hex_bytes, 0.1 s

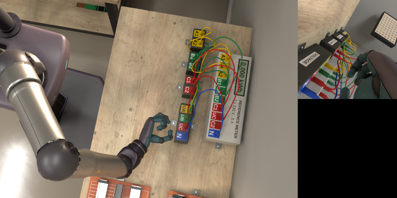R 64 1306 166, 96 21 17, -19 10 98, 11, tips 18 29 107, 18 65 107, 6 44 72, -10 41 61, -22 40 57. Base. Camera 1435, -1 98 20, 100 2 0

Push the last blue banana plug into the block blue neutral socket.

7AA8BA78B8E884D80DD927F37BF7F37F384D7FF800800800800800800800800800800800800
